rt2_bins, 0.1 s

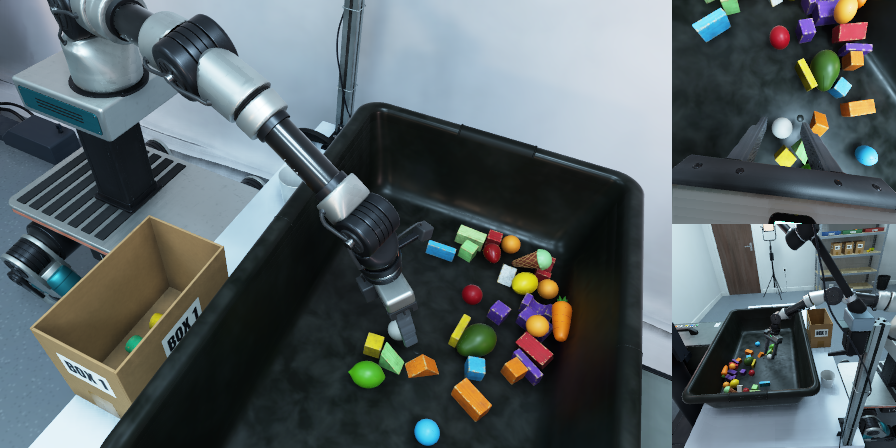R 755 -135 594, 29 15 -95, 71 -70 10, 62. Camera 825 -665 1376, -26 64 -72, 90 43 6

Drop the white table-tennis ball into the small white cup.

0 128 128 125 128 128 128 131
